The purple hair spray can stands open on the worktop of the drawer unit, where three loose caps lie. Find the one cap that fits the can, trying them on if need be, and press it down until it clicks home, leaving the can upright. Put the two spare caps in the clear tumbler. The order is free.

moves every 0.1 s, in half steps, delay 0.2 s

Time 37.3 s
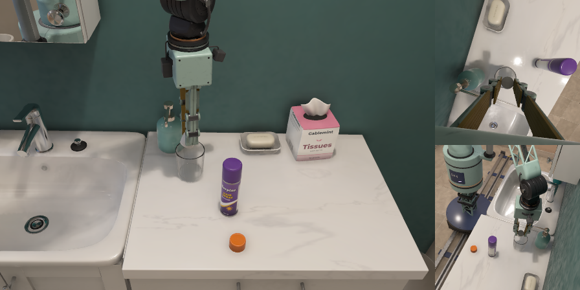C540 R484651443499600499527499404036e427492372

hold
R500500500
R500502500
R500510500
R500518500
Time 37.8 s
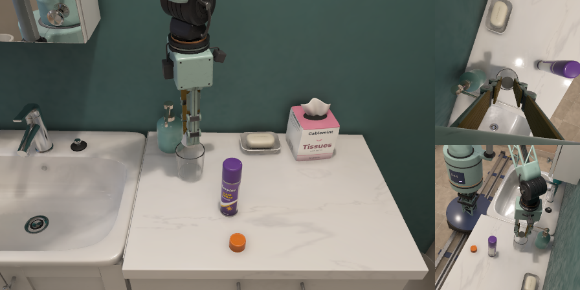C540 R484651443500600500527500404036e427491372

R498528501
R498532501
R501528502
R501518502
R500510500
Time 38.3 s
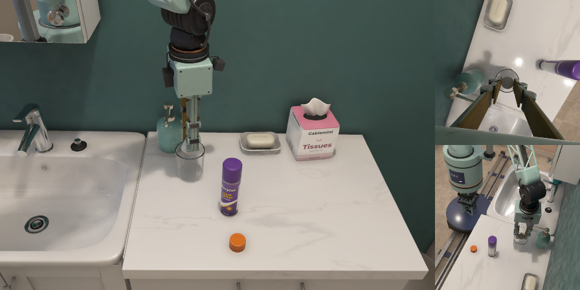C540 R484658443500600500527500404036e429495375

R499504498500500500510
R500502500500500500507
hold
R500500500
hold
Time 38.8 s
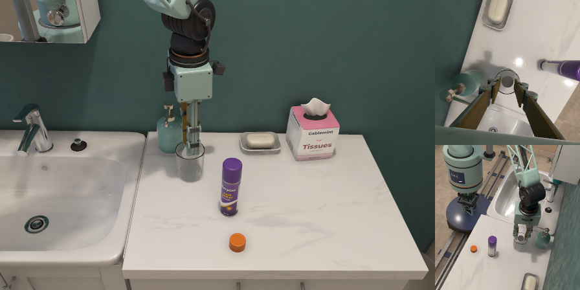C540 R484660443500600500527500404046e430496375

hold
hold
hold
R500488500
R502474499
R503448495501500498500
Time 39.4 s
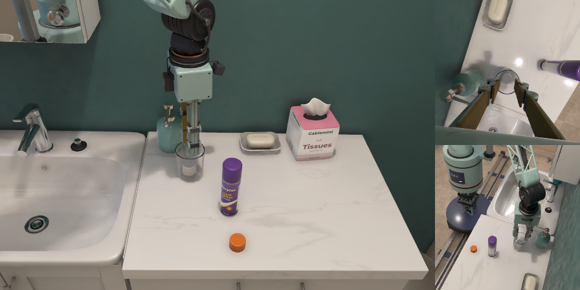C540 R484659443500600500527500404043e429495375

R505430488501502496512
R510412475500504494500
R516410460502504491500
R522418444501504489500
R529426432500504485500
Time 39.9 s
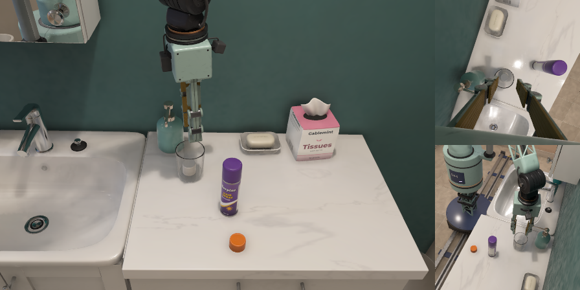C540 R486642439504600501526500403055e424487368

R534446422500504485500
R536462411500506484500
R540482404502506483500
R538498404502506483500
R540518406499506482500
